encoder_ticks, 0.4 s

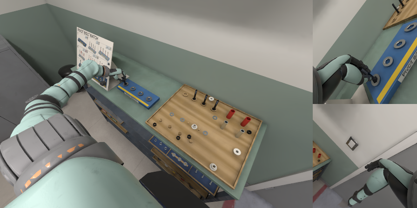R joints 104 99 -51 105 140 -117 75, 405 -350 508, 0 0 -100, 100 0 0, 81, tips 13 -10 103, 18 89 104, 3 90 105. L joints -5 68 11 69 122 -51 -45, 417 634 70, 25 1 -97, -94 22 -25, 1, tips 13 -33 105, 20 -50 106, 5 -43 104. Torso joints 279. Base. Head 40 47. Camera 97 52 581, 45 44 -77, 64 -76 -6
3227,3173,1466,3246,3637,715,2898,81,13,-10,103,18,89,104,3,90,105,1996,2818,2172,2832,3436,1463,1540,1,13,-33,105,20,-50,106,5,-43,104,279,0,0,2048,2505,2582

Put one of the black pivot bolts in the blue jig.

3228,3174,1466,3246,3638,714,2899,81,13,-10,103,18,89,104,3,90,105,2136,2855,2060,2700,3477,1315,1636,1,14,-37,104,19,-46,105,5,-43,104,279,0,0,2048,2505,2582
